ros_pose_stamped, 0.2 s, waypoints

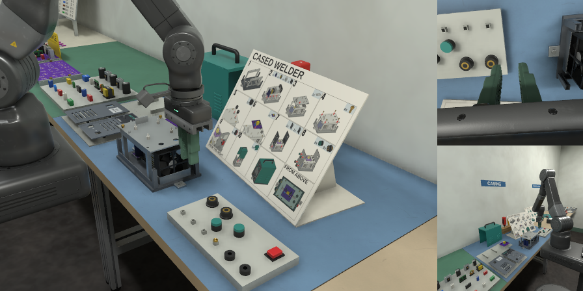R 344 -258 928, 1 -1 -100, -1 100 -1, 21. Base. Camera -55 -946 1339, 51 74 -44, 82 -57 0
pose: {position: {x: 0.3442, y: -0.2578, z: 0.9281}, orientation: {x: -0.003, y: 1.000, z: -0.004, w: 0.005}}
gripper: {position: 0.0207}
base: {forward: 0.0000, left: 0.0000, turn_left: 0.000}

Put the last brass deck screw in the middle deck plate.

pose: {position: {x: 0.3323, y: -0.3103, z: 0.9181}, orientation: {x: -0.003, y: 1.000, z: -0.004, w: 0.018}}
base: {forward: 0.0000, left: -0.0004, turn_left: 0.000}
